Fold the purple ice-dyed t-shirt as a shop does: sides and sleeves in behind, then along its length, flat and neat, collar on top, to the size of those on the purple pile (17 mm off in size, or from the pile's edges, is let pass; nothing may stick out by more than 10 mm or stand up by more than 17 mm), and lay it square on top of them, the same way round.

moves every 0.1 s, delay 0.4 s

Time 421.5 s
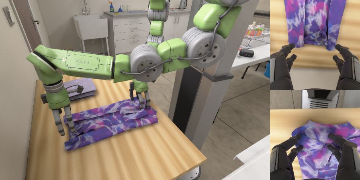C534 R511626405499600500546500411074t518455647i518545647m482545647r482455647e536568478 L437610357500600500545500411110t518563647i518437647m482437647r482562647e514549360

L510500504t500493500i500511500m500511500r500488500
L512501505t500492500i500511500m500512500r500488500
Rm500499500 L512501505t500491500i500511500m500512500r500488500
L512502505t500491500i500512500m500512500r500488500
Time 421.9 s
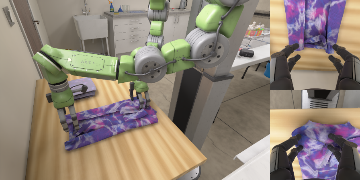C534 R511626405499600500546500411074t518455647i518545647m482545647r482455647e536568478 L440610358500600500545500411091t518556647i518449647m482450647r482548647e517550361

L512502505t500491500i500512500m500512500r500488500
L512502505t500491500i500512500m500511500r500495500
Rr500500499 L512502504t500489500i500506500m500506500r500495500
Rm500500501 L512503504t500488500i500506500m500504500
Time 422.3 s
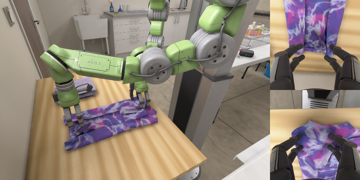C534 R511626405499600500546500411074t518455647i518545647m482545647r482455647e536568478 L445611360500600500545500411069t518546647i518461647m482463647r482534647e522552362

L512504505i500502500r500499500
Rt500500499 L511504505t500493498i500514497m500512497r500488497
Rr500500501 L510504504t500497500i500502500m500501500r500499500
L510504504t500494498i500507498m500507498r500493498
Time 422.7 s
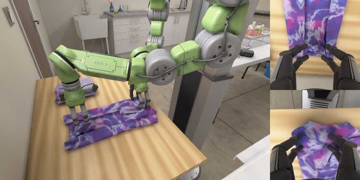C534 R511626405499600500546500411074t518455647i518545647m482545646r482455647e536568478 L450612362500600500545500411045t518534647i518473647m482474647r482526647e526553363

R501501501500500500500 L510505503t500498500i500495501m500495501r500505501
Rt500500501r500501501 L510505503t500499500
R502502501 L509505503
Rm500500499 L508505503
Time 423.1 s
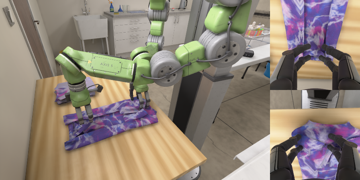C534 R511626405500600500546500411074t518455646i518545647m482545647r482455646e536568478 L453613364500600500545500411029t518526646i518480646m482480646r482520646e530555363

L507506502
L506506501
L504506501
L504506501
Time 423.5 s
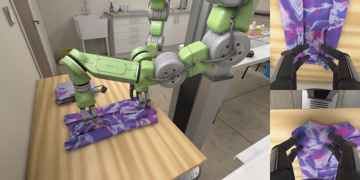C534 R511626405499600500546500411074t518455647i518545647m482545647r482455647e536568478 L457616365500600500545500411031t518524646i518477647m482477646r482524646e534556364

L504506501
L503506501
L502506501
Rm500500501 L501505500
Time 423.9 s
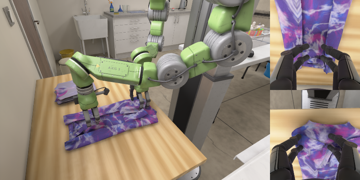C534 R511626405499600500546500411074t518455647i518545647m482545646r482455647e536568478 L459618366500600500545500411032t518524646i518476647m482476646r482524646e536557364

L500505500
L500505500
Rr500500499 L500505500
L499504499
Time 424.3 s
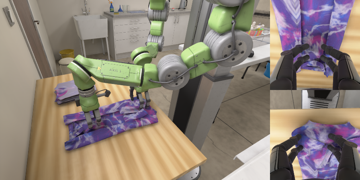C534 R511626405499600500546500411074t518455647i518545647m482545646r482455647e536568478 L460621366500600500545500411032t518524646i518476647m482476646r482524646e537558364

L497505498
L494506497
Rr500500501 L492504495
L491502494
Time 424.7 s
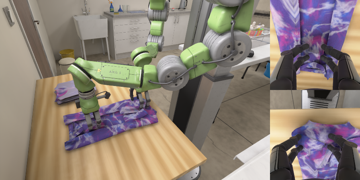C534 R511626405499600500546500411074t518455647i518545647m482545647r482455646e536568478 L459623366500600500545500411032t518524646i518476647m482476646r482524646e537559364

L491501495
L490499495
L490499495
L490499495
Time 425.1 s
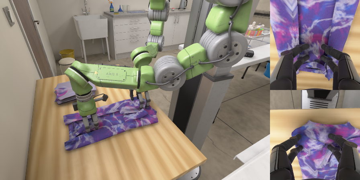C534 R511626405499600500546500411074t518455647i518545647m482545647r482455646e536568478 L457625364500600500545500411032t518524646i518476647m482476646r482524646e534559363

Rm500500499 L490499495
L490499494
L490499494
L490499495
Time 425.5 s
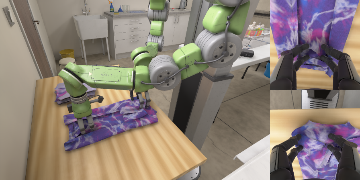C534 R511626405499600500546500411074t518455647i518545647m482545647r482455646e536568478 L452626362500600500545500411032t518524646i518476647m482476646r482524646e530558363

Rr500500501 L490500495
R501501501m500500501 L490499495
L490499495
L490499495
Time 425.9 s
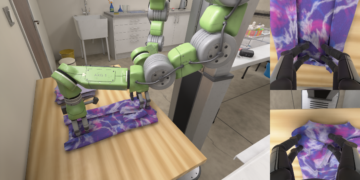C534 R511626405499600500546500411074t518455647i518545647m482545646r482455646e536568478 L448626360500600500545500411032t518524646i518476647m482476646r482524646e525557362

L490500495
Rt500500499 L491500495
L490499495
L491499495
